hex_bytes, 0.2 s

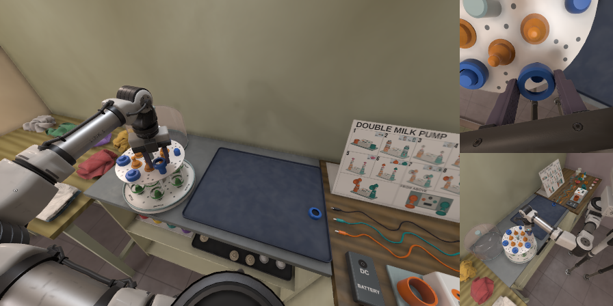R -245 412 421, 0 100 -1, 92 0 39, 45. Base. Camera 626, 0 66 75, 100 0 0

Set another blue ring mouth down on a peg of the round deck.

7F4805875800800800A41800800800
